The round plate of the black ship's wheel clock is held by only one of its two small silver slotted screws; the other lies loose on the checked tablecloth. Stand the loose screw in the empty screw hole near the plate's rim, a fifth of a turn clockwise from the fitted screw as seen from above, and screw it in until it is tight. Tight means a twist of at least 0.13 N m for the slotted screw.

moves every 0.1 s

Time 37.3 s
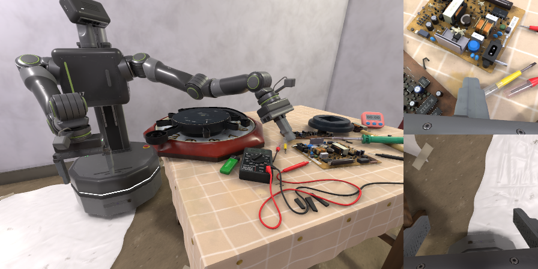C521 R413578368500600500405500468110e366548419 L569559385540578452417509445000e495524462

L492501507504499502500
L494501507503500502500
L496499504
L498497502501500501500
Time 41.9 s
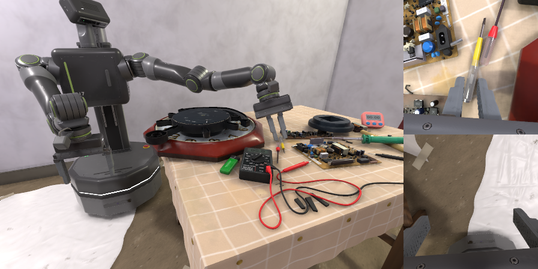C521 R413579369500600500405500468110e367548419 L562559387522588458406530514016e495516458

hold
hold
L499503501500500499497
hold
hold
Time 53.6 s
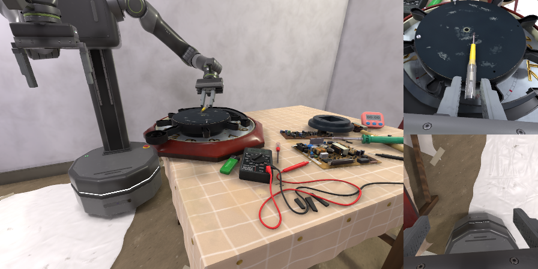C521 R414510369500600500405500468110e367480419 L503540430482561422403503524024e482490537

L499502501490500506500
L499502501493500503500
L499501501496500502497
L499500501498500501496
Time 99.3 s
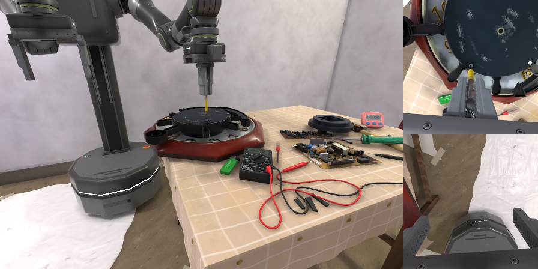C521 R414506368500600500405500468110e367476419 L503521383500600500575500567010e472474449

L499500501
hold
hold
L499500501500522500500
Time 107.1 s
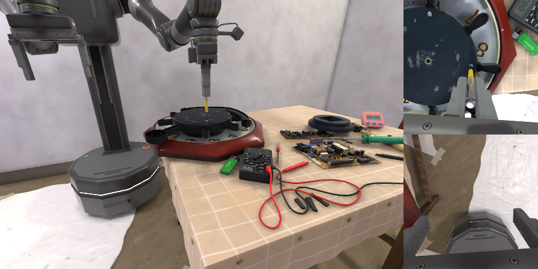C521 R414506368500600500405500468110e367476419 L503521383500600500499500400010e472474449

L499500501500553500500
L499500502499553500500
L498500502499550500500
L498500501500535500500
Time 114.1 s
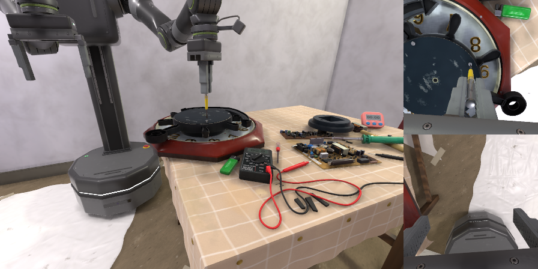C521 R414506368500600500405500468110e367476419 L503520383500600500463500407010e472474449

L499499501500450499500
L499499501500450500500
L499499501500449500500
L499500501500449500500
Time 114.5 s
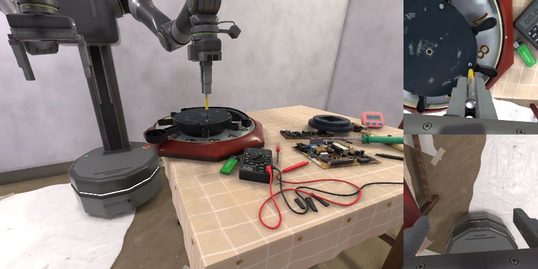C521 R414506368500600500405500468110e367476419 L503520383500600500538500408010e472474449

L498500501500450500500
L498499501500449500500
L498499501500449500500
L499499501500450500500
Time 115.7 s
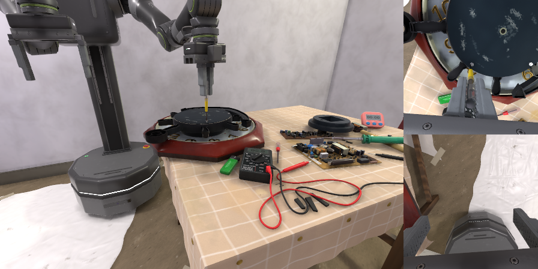C521 R414506368500600500405500468110e367476419 L503521382500600500574501567010e472474449

L499500502500500499500
hold
hold
L499500502
L499500503
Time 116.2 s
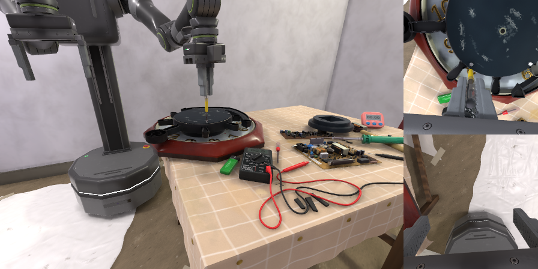C521 R414506368500600500405500468110e367476419 L503521382500600500574500567010e472474449

hold
L500500503
hold
L499500503
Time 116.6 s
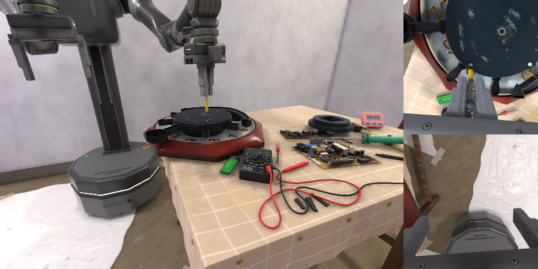C521 R414506368500600500405500468110e367476419 L503522383500600500574500567010e472475450

L499499501
L498500500
hold
hold
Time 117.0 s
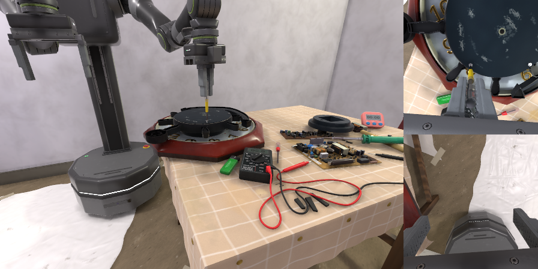C521 R414506368500600500405500468110e367476419 L503522383501600500574500567010e472475449

hold
L499500501500522500500
L499500501500544500500
L499500502500552500500
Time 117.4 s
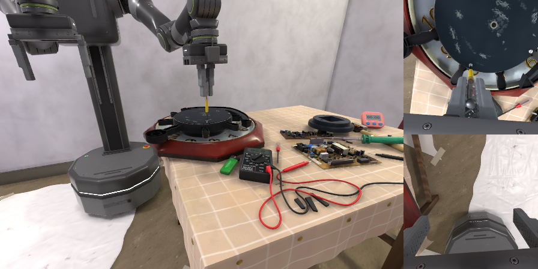C521 R414506368500600500405500468110e367476419 L503522383500600500592500540010e472475449

L499500502500553500500
L499500501500553500500
L499500501500553500500
L499500501500553500500
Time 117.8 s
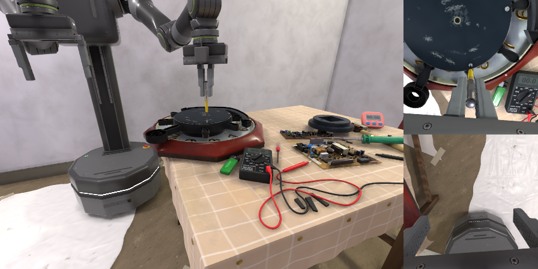C521 R414506368500600500405500468110e367476419 L503522383500600500593500462010e472474449

L499500501500553499500
L499500501500553499500
L499500501500553500500
L499500501500553500500
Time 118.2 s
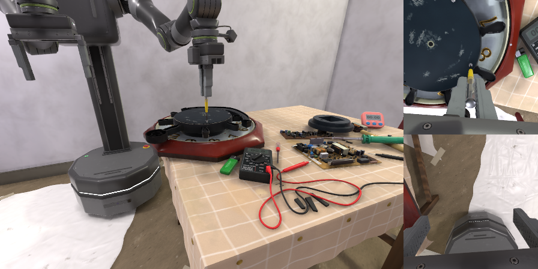C521 R414506368500600500405500468110e367476419 L503522383500600500538500407010e472474449

L499500502500553500500
L499500501499553499500
L499500501499553499500
L499500501500553500500
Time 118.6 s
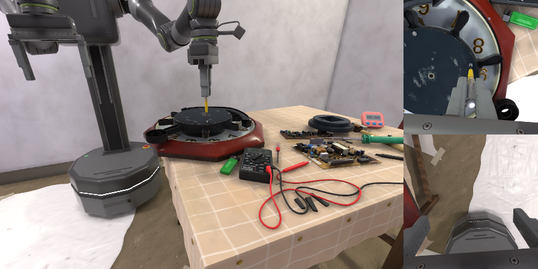C521 R414506369500600500405500468110e367476419 L503522383500600500460500408010e472475449

L499500501500550500500
L499500501499535500500
L499499501499517500500
L499499501500502500500
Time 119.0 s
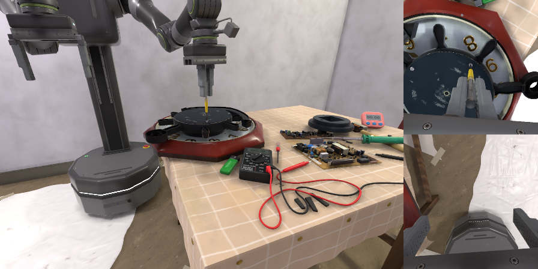C521 R414506368500600500405500468110e367476419 L503522383500600500420500440010e472475449

L499498500500493499500
L499496500499492499500
L499493501499495500500
L499493501499496500500
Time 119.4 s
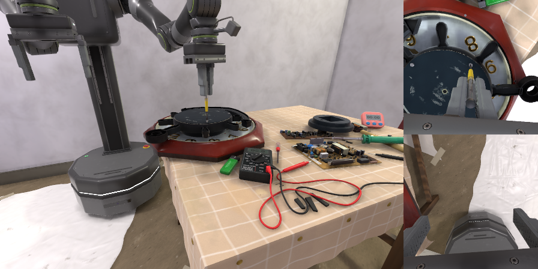C521 R414506368500600500405500468110e367476419 L503521383500600500426500433010e472475449

L499495501500493500500
L499497501500476500500
L499498501500458500500
L499499501500451500500
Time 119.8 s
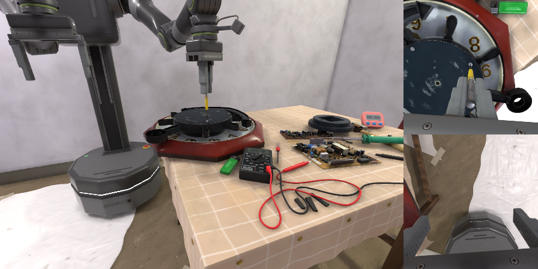C521 R414506368500600500405500468110e367476419 L503520383500600500454500411010e472474449

L498499501500450500500
L498499501500449500500
L499500501500449500500
L499500501500450500500
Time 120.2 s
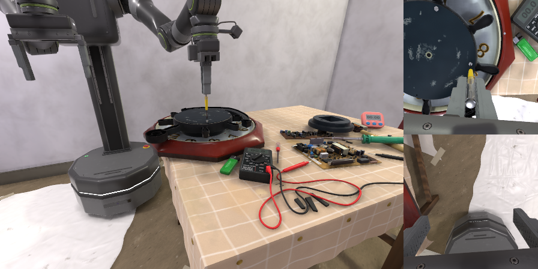C521 R414506368500600500405500468110e367476419 L503520383500600500529500404010e472474449

L499499501500450500500
L498499501500449500500
L498499501500449500500
L499499501500449500500
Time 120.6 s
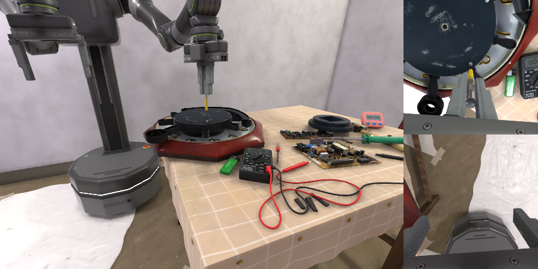C521 R414506368500600500405500468110e367476419 L503520383500600500588500452010e472474449

L499500501500449500500
L499499501500449500500
L498499501500449500500
L499499500500449500500
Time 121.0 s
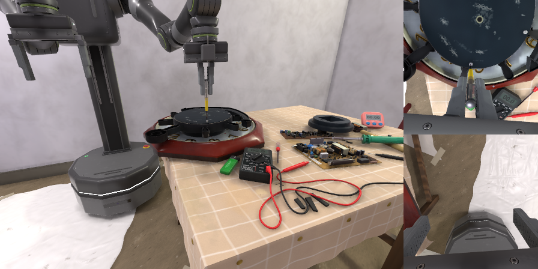C521 R414506368500600500405500468110e367476419 L503521383500600500596500527010e472474449

L499500501500453500500
L499500501500471500500
L498500501500490500500
hold
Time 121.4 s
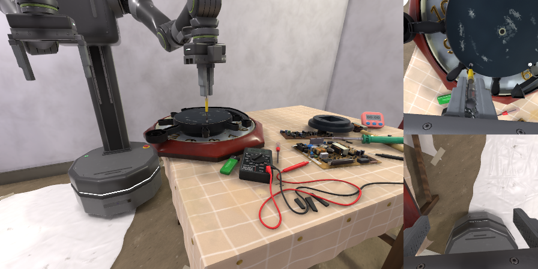C521 R414506368500600500405500468110e367476419 L503521383500600500574500567010e472474449

L499500501
hold
L499499502
L499500503
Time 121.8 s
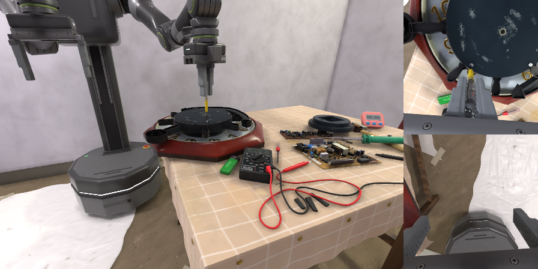C521 R414506368500600500405500468110e367476419 L503521383500600500575500567010e472474449

hold
L500500503
hold
hold
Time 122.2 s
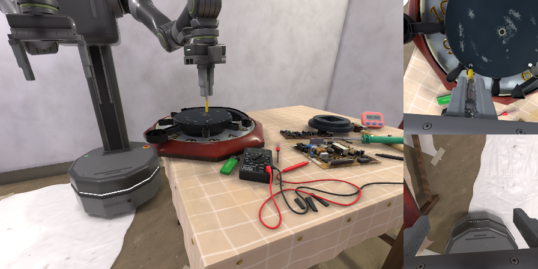C521 R414506368500600500405500468110e367476419 L503522383500600500575500567010e472475450

L499498502
L499499502
L498500501
L498500500
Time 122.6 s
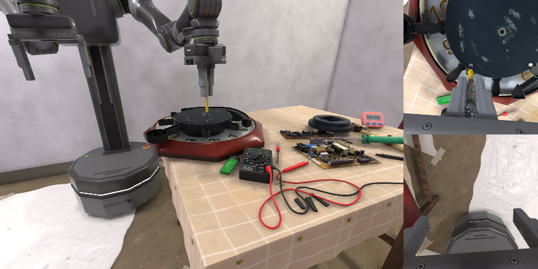C521 R414506368500600500405500468110e367476419 L503522383500600500575500567010e472475450

hold
hold
L499500501500522500500
L499500501500544500500
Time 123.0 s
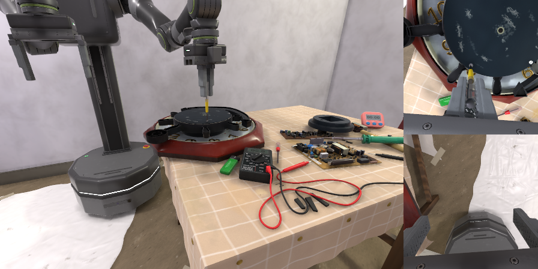C521 R414506369500600500405500468110e367476419 L503522383500600500583500556010e472474449

L499500501500552500500
L499500501500553500500
L499500501500553500500
L499500501500553500500
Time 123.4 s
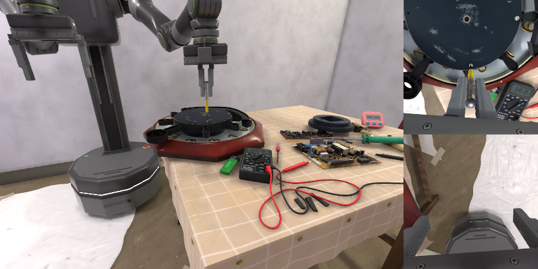C521 R414506368500600500405500468110e367476419 L503522383500600500598500481010e472474449

L499500501500553500500
L499500501500553500500
L499500501499553500500
L499500501499553500500
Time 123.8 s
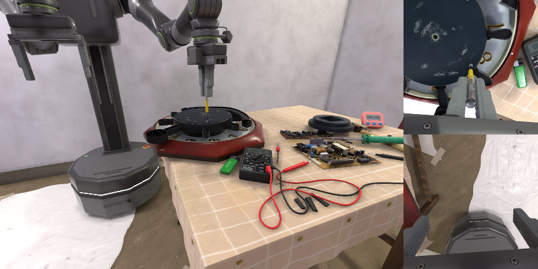C521 R414506368500600500405500468110e367476419 L503522383500600500555501417010e472474449

L499500501500553500500
L499500501500553500500
L498500501499553500500
L498500501499553500500
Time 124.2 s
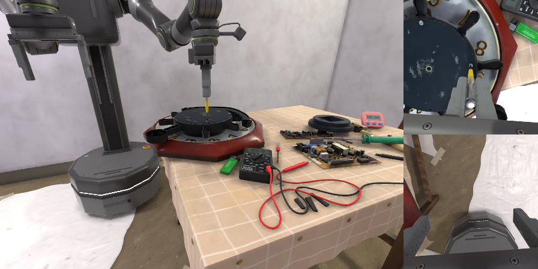C521 R414506368500600500405500468110e367476419 L503522383500600500479500402010e472474449

L499500501500553500500
L499500501500550500500
L499500501500535500500
L499499502499517500500
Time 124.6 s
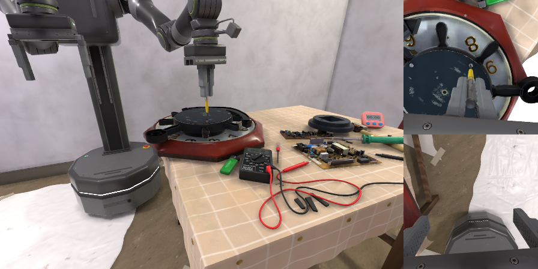C521 R414506368500600500405500468110e367476419 L503522383500600501422500437010e472474449

L498499502499502500500
L499498501500493500500
L499496501500492500500
L499493501500495500500
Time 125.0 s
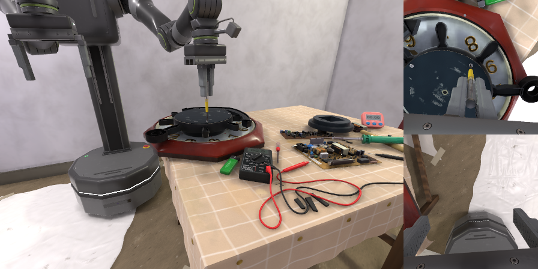C521 R414506368500600500405500468110e367476419 L503522383500600500425500434010e472475450

L499493501500496499500
L499494501500493499500
L498497501500476500500
L498498500500458500500
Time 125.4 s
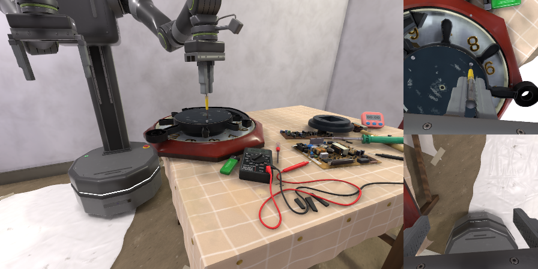C521 R414506368500600500405500468110e367476419 L503520383500600500439500421010e472474449

L499499500500451500500
L499499501500450500500
L499499501500450500500
L499500501500449500500
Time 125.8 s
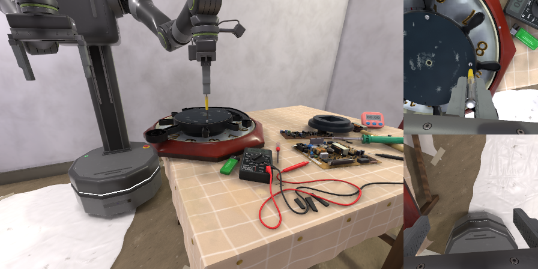C521 R414506368500600500405500468110e367476419 L503520383500600500510500400010e472474449

L498500501500449499500
L498499501500449499500
L499499501500449500500
L499499501500450500500
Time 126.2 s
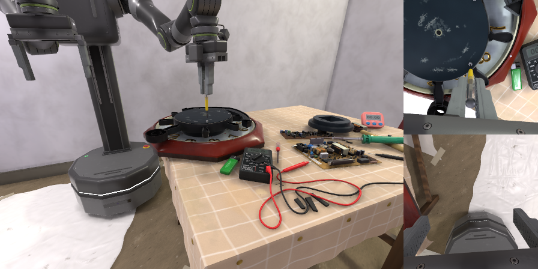C521 R414506368500600500405500468110e367476419 L503520383500600500577500436010e472474449

L499499501500450500500
L498499501500449500500
L499499501500449500500
L499499501500449500500
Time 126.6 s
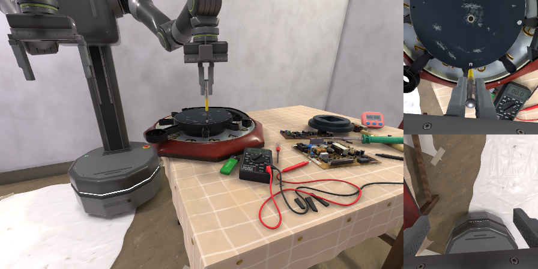C521 R414506368500600500405500468110e367476419 L503521383500600500600500508010e472474449

L499499501500449500500
L498499501500453499500
L498500501499471499500
L499501501499490500500
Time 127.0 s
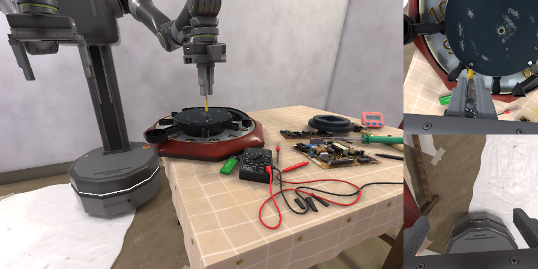C521 R414506368500600500405500468110e367476419 L503521383500600500575500566010e472474449

hold
L499500501
hold
L498499502
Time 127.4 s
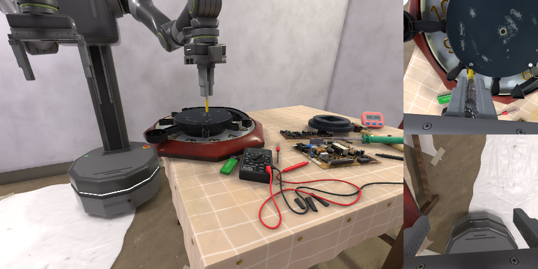C521 R414506368500600500405500468110e367476419 L503521383500600500575500567010e472474449

hold
L499500503
hold
hold
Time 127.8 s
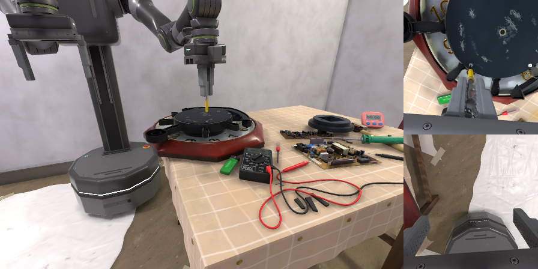C521 R414506368500600500405500468110e367476419 L503522383500600499575500567010e472475450

L500499502
L500499502
L499499502
L498500501
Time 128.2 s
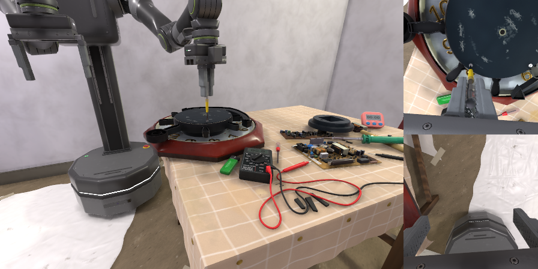C521 R414506368500600500405500468110e367476419 L503522383500600499575501567010e472475450

L498500500
L498500500501499500500
hold
L499499501500500500500
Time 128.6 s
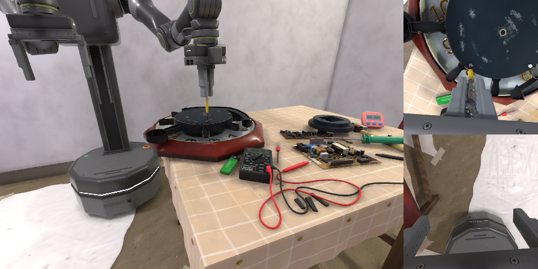C521 R414506368500600500405500468110e367476419 L503522383500600500574500567010e472474449

L499499501500504500500
L499500501500522500500
L499500501500542500500
L499500502500551500500
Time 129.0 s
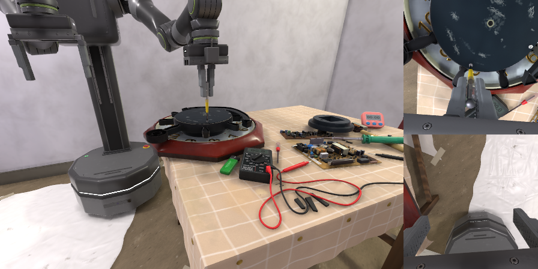C521 R414506368500600500405500468110e367476419 L503522383500600500595500530010e472474449

L499500502500553500500
L499500501500553500500
L499500501500552500500
L499500501500552499500
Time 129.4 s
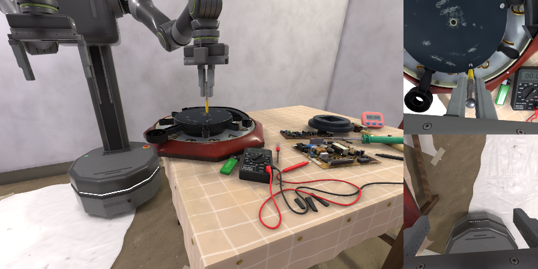C521 R414506368500600500405500468110e367476419 L503522383499600500588501453010e472474449

L499500501500553499500
L499500501500553500500
L499500501500553500500
L499500501499553500500
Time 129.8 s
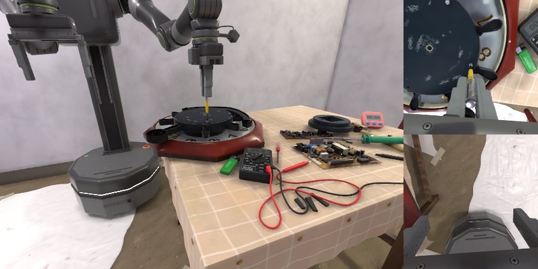C521 R414506368500600500405500468110e367476419 L503522383500600501528501404010e472474449

L499500501499553500500
L499500501500553500500
L499500501500553499500
L499500501499553499500
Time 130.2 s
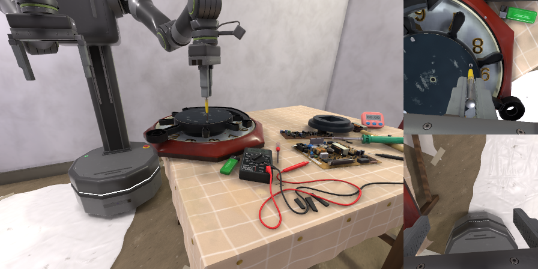C521 R414506368500600500405500468110e367476419 L503522383500600501451501413010e472474449

L499500501499550500500
L499500501500534500500
L499500501500516500500
L499499501500501500500
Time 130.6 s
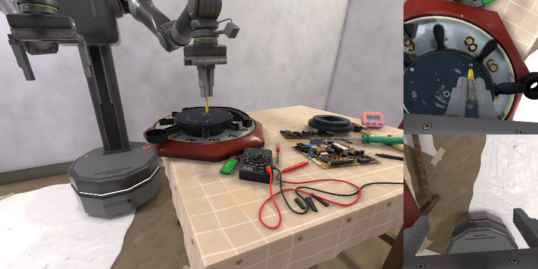C521 R414506368500600500405500468110e367476419 L503522383500600501420500440010e472474449

L499498501499492500500
L499496501499492500500
L499493501500495500500
L498493501500496499500
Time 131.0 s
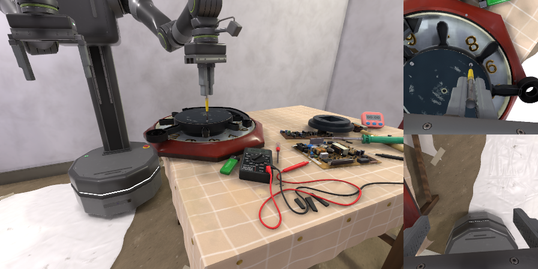C521 R414506368500600500405500468110e367476419 L503521383500600500426500433010e472474449

L498494501500493499500
L499497501500476500500
L499498500500458500500
L499499501500451500500
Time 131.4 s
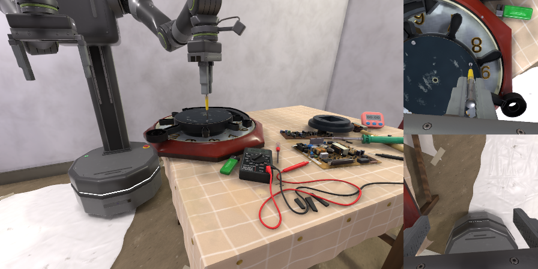C521 R414506368500600500405500468110e367476419 L503520383500600500463500407010e472474449

L499499501500450500500
L499500501500449500500
L498499501500449499500
L498499501500449499500
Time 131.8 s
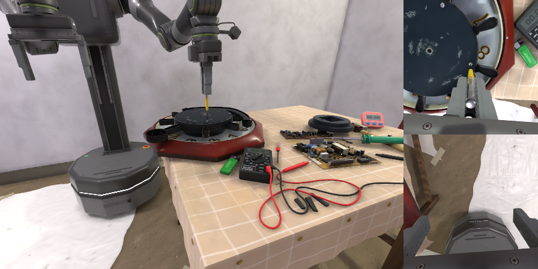C521 R414506368500600500405500468110e367476419 L503520383500600500538500408010e472474449

L499499501500449500500
L499500501500450500500
L499499500500450500500
L498499500500449500500
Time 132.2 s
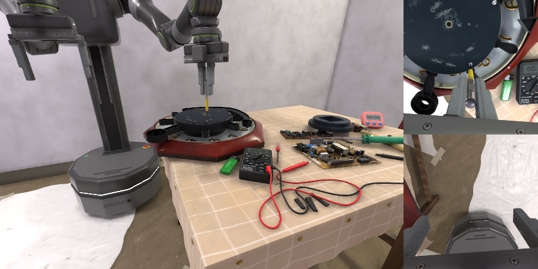C521 R414506368500600500405500468110e367476419 L503521383500600501592500460010e472474449

L499499501499449500500
L499499501500449500500
L499499501500449500500
L498499501500450499500
